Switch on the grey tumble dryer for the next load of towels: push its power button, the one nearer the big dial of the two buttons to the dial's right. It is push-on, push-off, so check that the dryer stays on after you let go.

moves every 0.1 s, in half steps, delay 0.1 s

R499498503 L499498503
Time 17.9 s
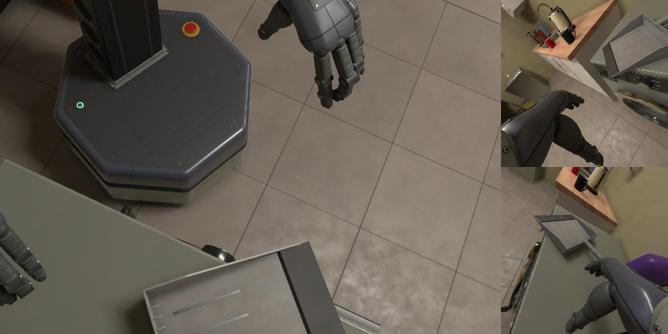C569 R445643281500600500566500425096t515488623i521606624m504606625r487607622l472604602e390648336 L525644335499600500434499575096t515512623i521394624m504394625r487393622l472396602e474647398

Lt507496501i500497499m500499500
Lt537473501i501491496m500491499r500496499
Lt558443487i503475486m500478495r498487495l497496497
L502500504t551418467i505470479m500461483r496472485l494491493
Lt512411453i505470475m500464479r496469480l490484486
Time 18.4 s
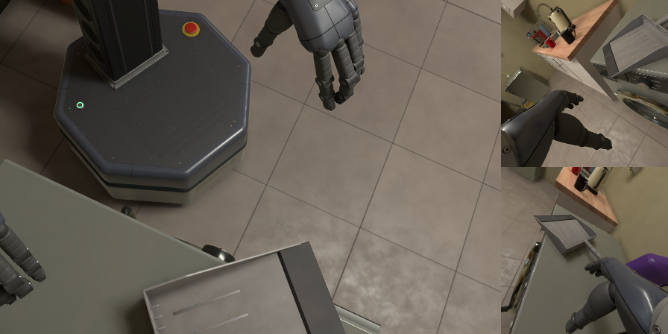C569 R445643281500600500566500425096t515488623i521606624m504606625r487607622l472604602e390648336 L525644335499600500434499575089t551489624i522386620m504384624r487388620l471395602e474647398

Lt487437463i503484485r497478484l491484485
Lt479467481i501495494m500491491r499491492l494492492
Lt487490496i501498498m500499499l497497497
Lt492501505i501507506m500530519r500513510l499501500
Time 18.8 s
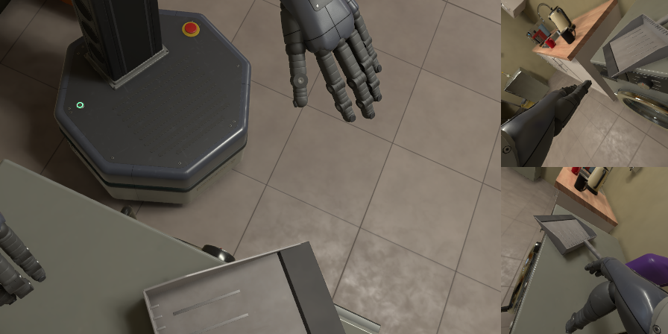C569 R445643281500600500566500425096t515488623i521606624m504606625r487607622l472604602e389648336 L525644335499600500434499575032t564401577i526360601m504348604r483358601l462381590e474647398

Lt491510513i502516512m501585516r503561520l502525513
Lt484517516i502527518m501607475r506598491l512567505
Lt477519513m501579445r507587450l516578472
Lt481513507r504544439l511552452
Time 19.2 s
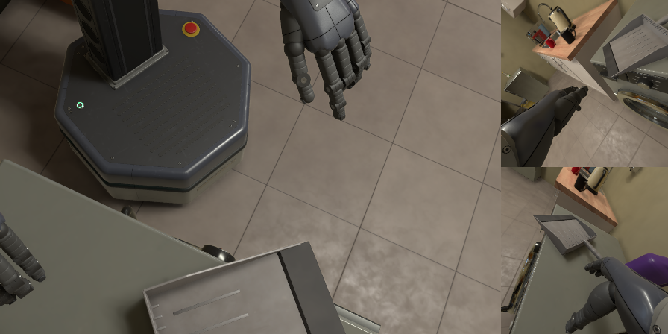C569 R445643281500600500566500425096t515488623i521606624m504606625r487607622l472604602e389648336 L525644335499600500434499575000t551408589i528376614m505430619r486418620l467411606e474647398

Lt491507502i500506503l506516460
Lt498502499i500503501m500500493l503500485
Lt500502500m500499495r500500497l501499495
L495502503497504499500t500502500m500499495l501499496
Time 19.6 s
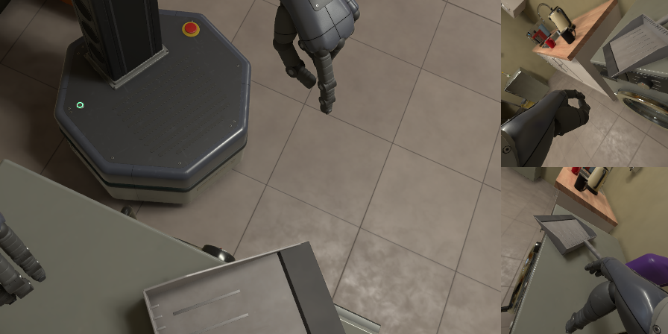C569 R445643281500600500566500425096t515488623i521606624m504606625r487607622l472604602e389648336 L525644335499600500434499575000t533420594i529390621m505461569r490462560l477463558e474647398

L488504502493508499500l501500497
L479510500486512499500l500500499
L470520500480518497500
L462530502477522496500t499500500
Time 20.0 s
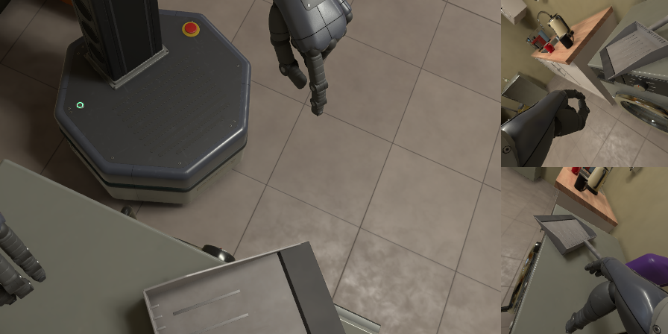C569 R445643281500600500566500425096t515488623i521606624m504606625r487607622l472604602e389648336 L522646334500600495438504579000t533422594i529390621m505460564r490462559l478463555e474650401

L458538502477524496500l500500499
L458546502476524497500
L460550502473524497500e570586587
L462554502475526496500e604588586
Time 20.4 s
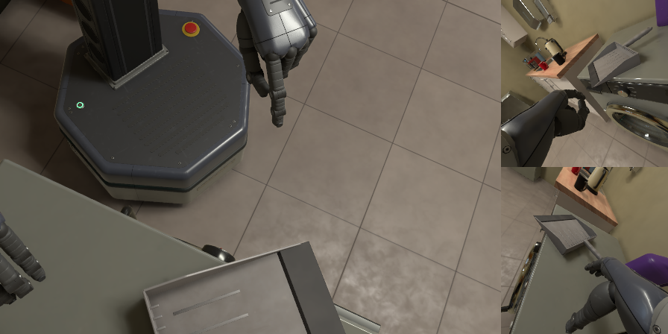C569 R445643281500600500566500425096t515488623i521606624m504606625r487607622l472604602e390648336 L513654334500597477453520586000t532422594i529390621m505460564r490462559l478462554e477664417

L462558502476526497500e620572587
L464558501476526497500e624554585
L466560500476526497500e618534579
L465562499476524497500e604516573
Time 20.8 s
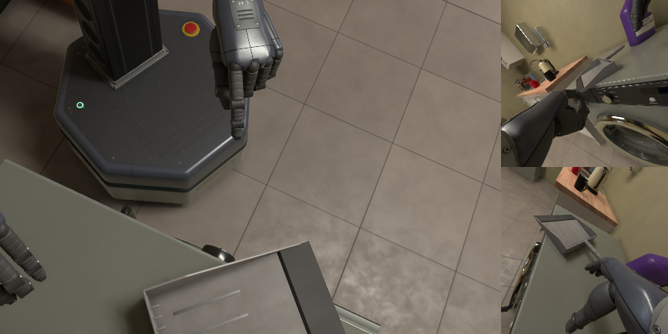C569 R445643281500600500566500425096t515488623i521606624m504606625r487607622l472604602e390648336 L505666333497591459471539588000t532422594i529390621m505460564r490462559l478463554e503681436

L466562496476524497500
L468562495476526497500
L467560493476526497500
L467558490474524498500
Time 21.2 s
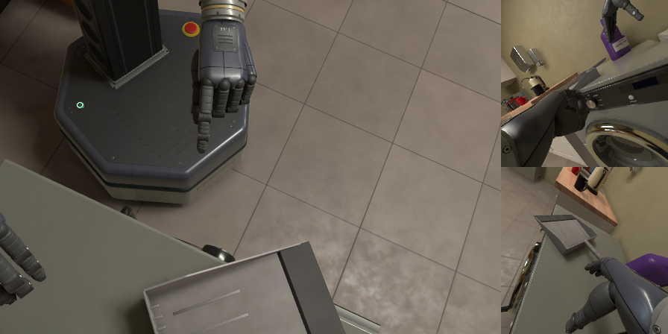C569 R445643281500600500566500425096t515488623i521606624m504606625r487607622l472604602e390648336 L497680331490582444489555583000t532422594i529390621m505460564r490462559l478463554e522682451

L468558488473524497500
L468558483475526496500
L468556479473526497500
L467552477474524498500
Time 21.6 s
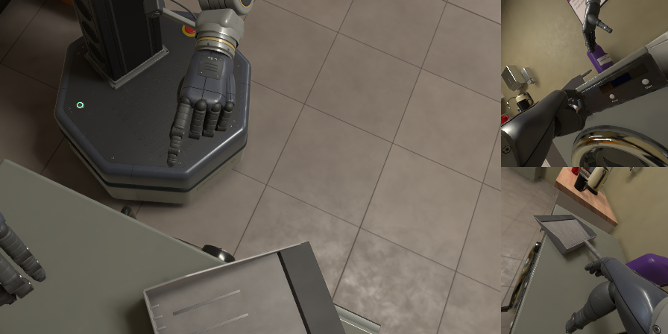C569 R445643281500600500566500425096t515488623i521606624m504606625r487607622l472604602e390648336 L490693327481571433506569572000t532422594i529390621m505460564r490462559l478463554e526682454

L466550475477522496500
L464544472480520497500
L469536469483516498500
L474524469488512500500
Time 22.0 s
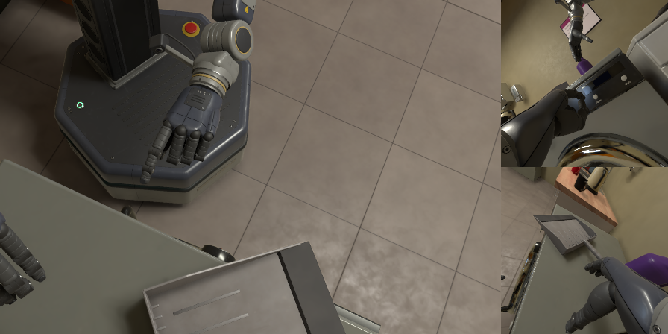C569 R445643281500600500566500425096t515488623i521606624m504606625r487607622l472604602e390648336 L482704320470559425518580557000t532422594i529390621m505460564r490462559l478463554e517683447

L478512469493508499500
R502498504 L485506472496506500500
L488502474
L490498478
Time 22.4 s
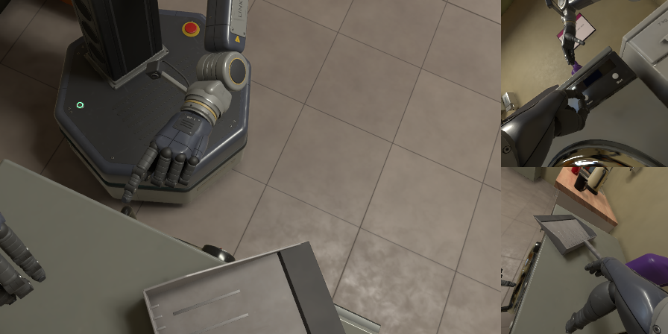C569 R445643281500600500566500425096t515488623i521606624m504606625r487607622l472604602e390648336 L476708313465554424523584550000t532422594i529390621m505460564r490462559l478463554e508682437

L490496482
L493498488
L494498489
L496500493
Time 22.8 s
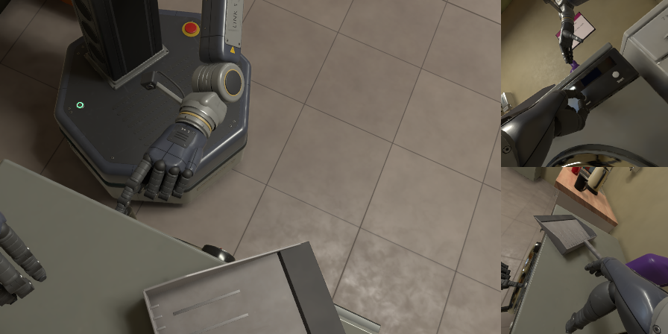C569 R445643281500600500566500425096t515488623i521606624m504606625r487607622l472604602e390648336 L474708309464554424523584549000t532422594i529390621m505460564r490462559l478463554e505681432

L497498495
L497498495
hold
hold
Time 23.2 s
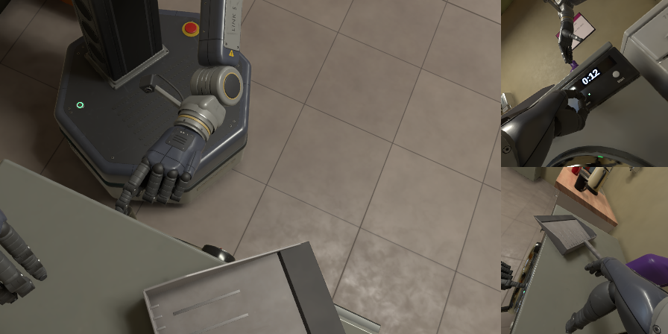C569 R445643282500600500566500425096t515488623i521606624m504606625r487607622l472604602e390648336 L474708307464554424522584549000t532422594i529392622m505460564r490462559l478463554e504680431

L502500504i500498500
L505500513
L512500530i500498499
L520498548
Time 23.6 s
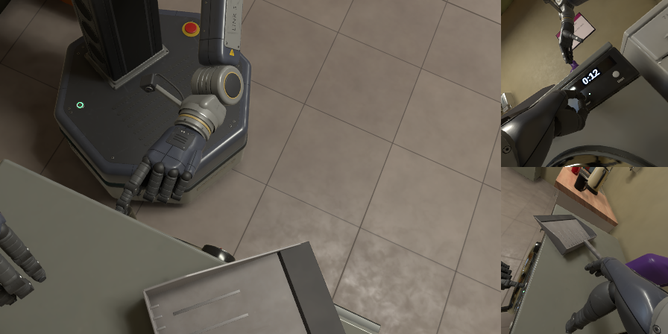C569 R445643281500600500566500425096t515488623i521606624m504606625r487607622l472604602e390648336 L474708308464554424522584549000t532422594i529390622m505460564r490462559l478463554e505681432

L528498564i500500499
L533498573i500501500
L533498573
L528500564
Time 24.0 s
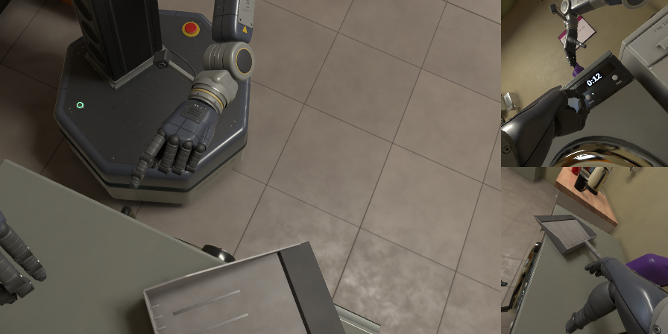C569 R445643281500600500566500425096t515488623i521606624m504606625r487607622l472604602e390648336 L480708321465554424523584550000t532422594i529390621m505460564r490462559l478463554e515683446

L520500548
L512500534
L507500517
hold
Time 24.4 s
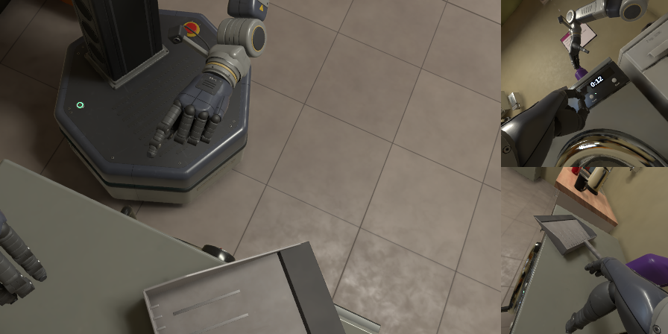C569 R445643281500600500566500425096t515488623i521606624m504606625r487607622l472604602e390648336 L485708332465554424523584550000t532422594i529391621m505460564r490462559l478463554e527682455

hold
L499498503
hold
hold
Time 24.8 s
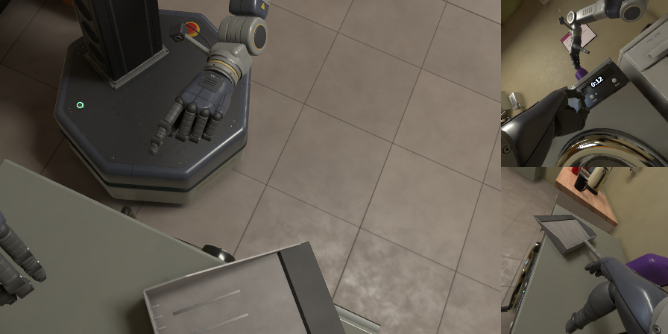C569 R445643281500600500566500425096t515488623i521606624m504606625r487607622l472604602e390648336 L485708333465554424523584549000t532422594i529391621m505460564r490462559l478463554e527681455

hold
hold
hold
hold
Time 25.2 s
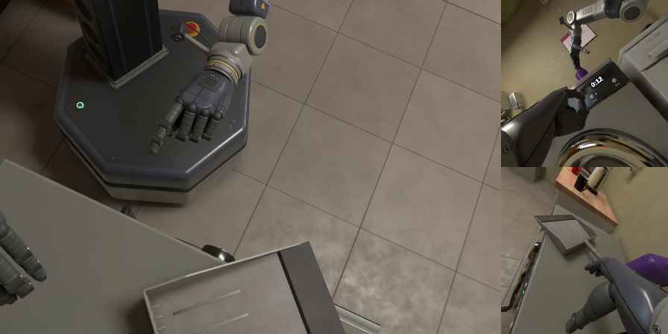C569 R445643281500600500566500425096t515488623i521606624m504606625r487607622l472604602e390648336 L485708333465554424523584549000t532422594i529391621m505460564r490462559l478463554e527681456

hold
hold
hold
hold
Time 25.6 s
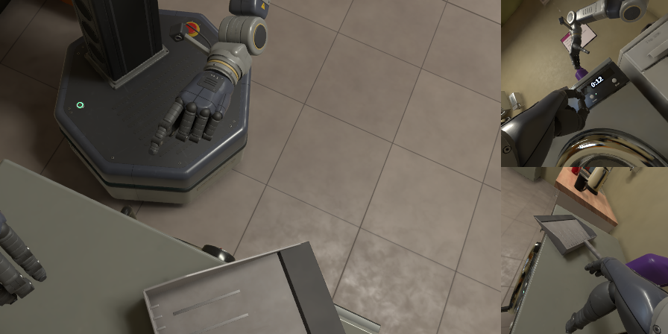C569 R445643281500600500566500425096t515488623i521606624m504606625r487607622l472604602e390648336 L485708333465554424523584549000t532422594i529391621m505460564r490462559l478463554e527681456

done
